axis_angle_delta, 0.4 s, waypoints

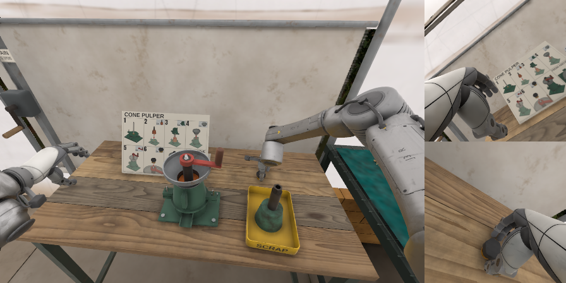R 742 -339 891, -1 0 -100, 90 -43 -1, 52, tips 13 17 134, 25 85 135, 7 85 135, -11 85 132. L 636 334 1122, 54 -15 -83, -80 21 -56, 69, tips 12 -8 134, 25 -94 135, 6 -94 135, -11 -94 131. Base. Head -9 36. Camera 143 -13 1536, 80 -12 -58, -15 -99 0

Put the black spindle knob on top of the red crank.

right position: -0.1 0.0 -0.2; rotation: -0.14 -0.91 0.40 0.5; gripper: 4.8; thumb: 0.0 0.3 0.0; index: 0.0 -0.3 0.0; middle: 0.0 -0.3 0.0; ring: 0.0 -0.3 0.0
left position: 0.0 0.0 0.0; rotation: -0.34 0.88 0.35 0.1; thumb: 0.0 0.0 0.0; index: 0.0 0.0 0.0; middle: 0.0 -0.1 0.0; ring: 0.0 0.0 0.0
base: 0.0 0.0 0.0
